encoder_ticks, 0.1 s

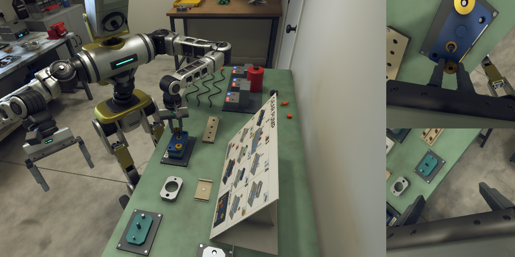R joints 54 78 -32 118 -104 91 37, 439 -371 1064, 47 -2 -88, -6 -100 0, 110. L joints 87 26 -93 114 -94 87 53, 355 46 925, 0 0 -100, -58 -81 0, 25. Torso joints 410. Base. Camera 994 -356 1558, -61 46 -65, 65 76 -6
2661,2935,1680,3393,870,3080,2470,110,3041,2340,988,3343,978,3039,2650,25,410,0,0,2048

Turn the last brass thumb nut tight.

2662,2934,1681,3394,870,3082,2471,110,3044,2343,984,3346,979,3036,2326,17,410,0,0,2048
